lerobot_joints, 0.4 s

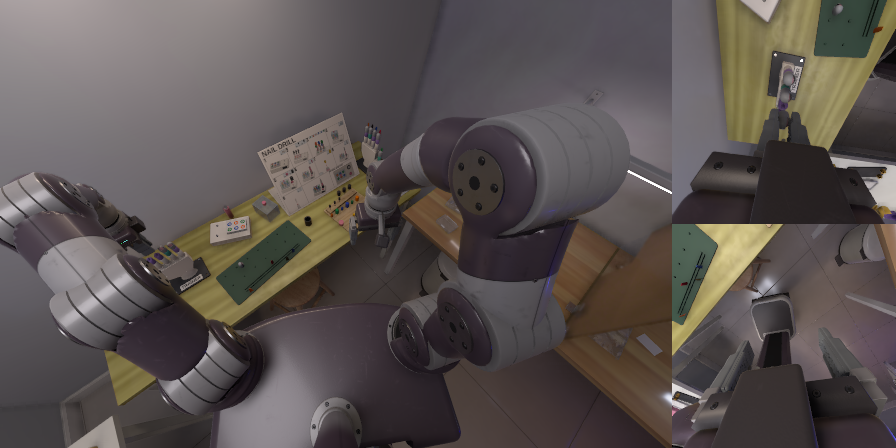R joints -9 -5 23 125 0 37 9, 317 -149 1115, 0 0 -100, 0 -100 0, 94. L joints 41 40 21 72 0 47 -101, 420 507 1025, 0 0 -100, -86 -51 0, 17. Torso joints 814. Base. Camera 11 -8 1676, 54 -8 -84, -14 -99 0
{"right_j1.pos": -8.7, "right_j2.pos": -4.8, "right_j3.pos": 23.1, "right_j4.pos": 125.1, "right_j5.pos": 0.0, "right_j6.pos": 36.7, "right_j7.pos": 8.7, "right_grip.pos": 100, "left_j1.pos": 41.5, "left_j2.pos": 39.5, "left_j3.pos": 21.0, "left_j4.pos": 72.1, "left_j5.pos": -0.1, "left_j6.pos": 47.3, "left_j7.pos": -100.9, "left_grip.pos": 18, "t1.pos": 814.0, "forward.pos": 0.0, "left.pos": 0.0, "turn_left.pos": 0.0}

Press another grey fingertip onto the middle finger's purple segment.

{"right_j1.pos": -8.7, "right_j2.pos": -4.8, "right_j3.pos": 23.1, "right_j4.pos": 125.1, "right_j5.pos": 0.0, "right_j6.pos": 36.7, "right_j7.pos": 8.7, "right_grip.pos": 100, "left_j1.pos": 41.4, "left_j2.pos": 42.0, "left_j3.pos": 22.1, "left_j4.pos": 71.4, "left_j5.pos": -0.1, "left_j6.pos": 44.4, "left_j7.pos": -100.8, "left_grip.pos": 0, "t1.pos": 814.0, "forward.pos": 0.0, "left.pos": 0.0, "turn_left.pos": 0.0}
